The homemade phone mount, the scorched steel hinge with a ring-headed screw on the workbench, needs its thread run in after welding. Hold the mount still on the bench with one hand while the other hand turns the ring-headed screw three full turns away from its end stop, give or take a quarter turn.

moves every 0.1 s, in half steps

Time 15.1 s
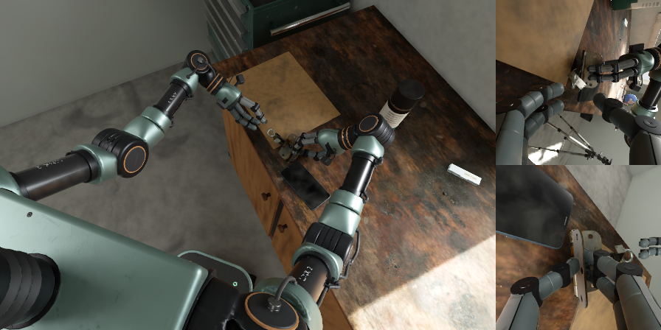C566 R538701349433572516437433538000t500494644i512507647m488506647e539660269 L507689368573551456544414473034t500526646i512475647m488475647e425652324

R497504497
hold
hold
hold
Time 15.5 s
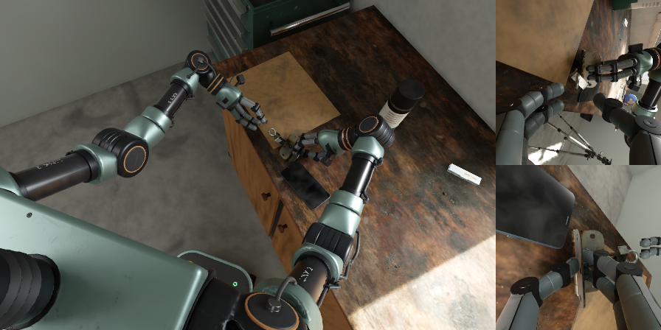C566 R538701349433572516437433538000t500494644i512507647m488506647e539660269 L507689368573551456544414473034t500526646i512475647m488475647e425651324

R496500499 L503502497498500499500t500494500i500505500m500505500
L508508496498500496500
Rt500522488m500475485 L517516495495502493500t500494500i500505500m500505500
L522522495493502492500t500496500i500505500m500505500
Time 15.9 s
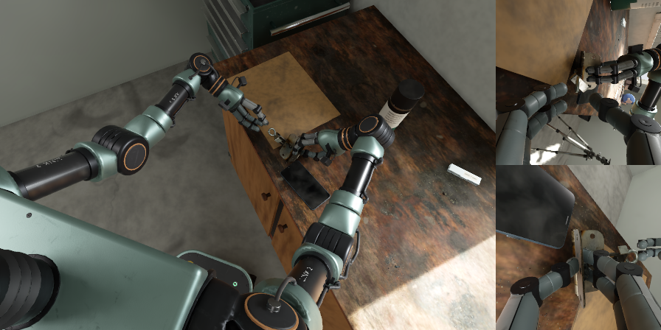C566 R538701349433572516437433538000t500494644i512507647m488506647e539660269 L509691367574549454542413475024t500521646i512479647m488479647e426649326

L526522490t500492497i500505498m500505498
L527518483t500496500i500503500m500503500
L521512483t500495498i500503499m500503499
L514508486t500490496i500508498m500508498
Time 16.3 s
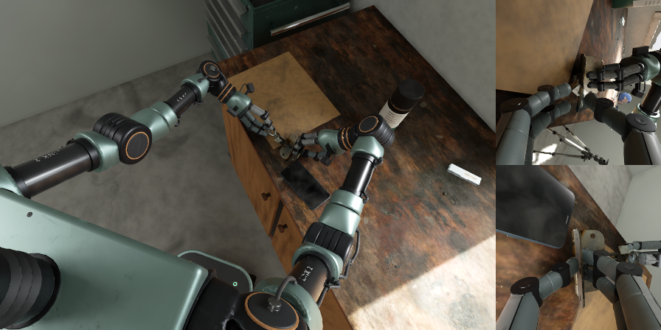C566 R538701349433572516437433539000t500494644i512507647m488506647e539660269 L515696365575546453540411477014t500515645i512484646m488484646e429643329

Lt500496501i500503501m500503501
Lt500504502i500502501m500502501
Li500501501m500501501
Lt500497499
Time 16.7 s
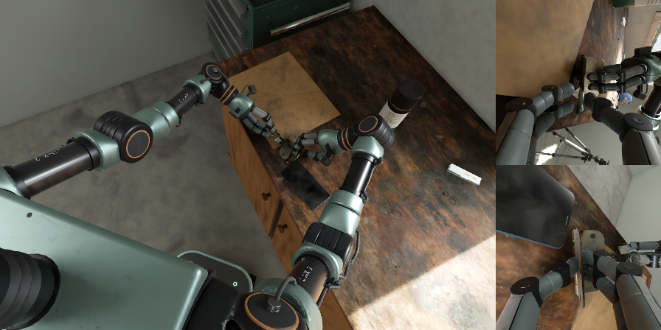C566 R538701349433572516437433539000t500494644i512507647m488506647e539660269 L516696364575546453540411476010t500515646i512487646m488487646e430642329

Lt500483493i500510496m500510496
Lt500497500i500502500m500502500
Lt500496498i500503499m500503499
Lt500491495i500508496m500507497
